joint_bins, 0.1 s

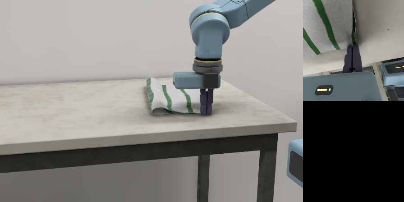R joints 5 63 67 115 -91 71 -91, 421 291 865, 0 0 -100, -17 -99 0, 1. Torso joints 526. Camera -650 718 1188, 93 -25 -26, -26 -97 1

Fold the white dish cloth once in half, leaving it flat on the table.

130 128 130 129 128 126 129 0 128
